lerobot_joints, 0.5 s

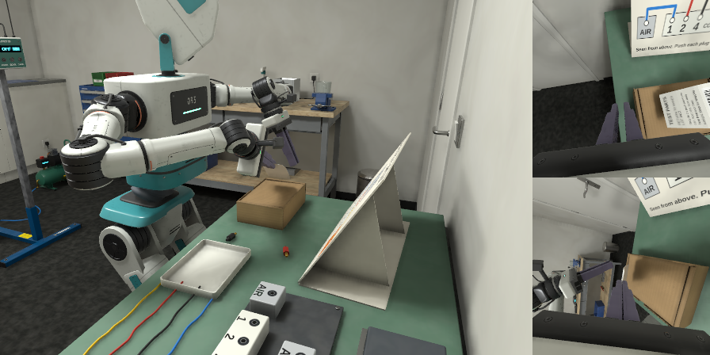R joints 76 57 -76 111 -53 50 38, 430 -42 162, 0 87 -50, 0 -50 -87, 0. L joints 87 41 -77 127 -110 98 82, 444 135 121, 43 0 -90, -1 -100 0, 13. Torso joints 333. Base. Camera 795 -984 479, -35 87 -33, 93 37 0
{"right_j1.pos": 76.5, "right_j2.pos": 57.0, "right_j3.pos": -76.2, "right_j4.pos": 110.6, "right_j5.pos": -52.7, "right_j6.pos": 49.8, "right_j7.pos": 38.0, "right_grip.pos": 0, "left_j1.pos": 87.3, "left_j2.pos": 40.7, "left_j3.pos": -76.9, "left_j4.pos": 127.2, "left_j5.pos": -110.2, "left_j6.pos": 97.8, "left_j7.pos": 82.2, "left_grip.pos": 10, "t1.pos": 333.1, "forward.pos": 0.0, "left.pos": 0.0, "turn_left.pos": 0.0}

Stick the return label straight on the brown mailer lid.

{"right_j1.pos": 71.9, "right_j2.pos": 58.0, "right_j3.pos": -76.8, "right_j4.pos": 110.0, "right_j5.pos": -52.9, "right_j6.pos": 48.4, "right_j7.pos": 33.0, "right_grip.pos": 0, "left_j1.pos": 87.3, "left_j2.pos": 40.0, "left_j3.pos": -77.0, "left_j4.pos": 126.9, "left_j5.pos": -110.2, "left_j6.pos": 98.0, "left_j7.pos": 82.5, "left_grip.pos": 10, "t1.pos": 333.1, "forward.pos": -0.1, "left.pos": 0.0, "turn_left.pos": 0.0}
